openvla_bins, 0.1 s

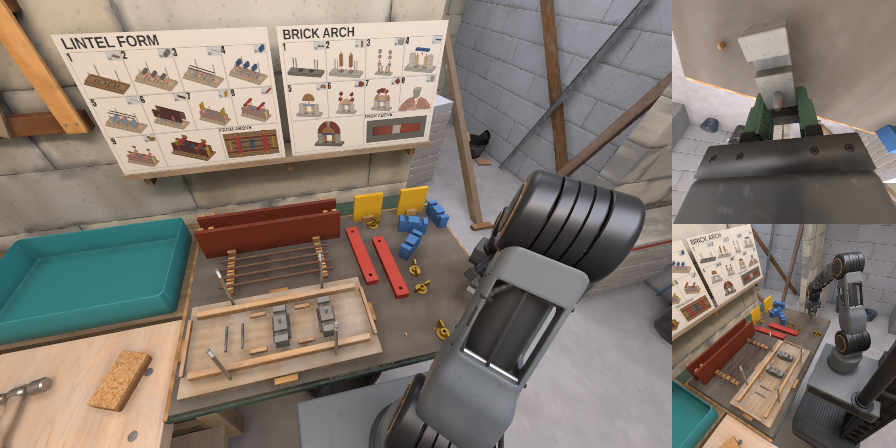R 388 140 722, 1 72 70, -71 -48 51, 30. Base. Head -12 44. Camera 677, 0 -72 -69

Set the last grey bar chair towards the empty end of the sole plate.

109 126 122 126 123 123 0 128 128 128 128 128
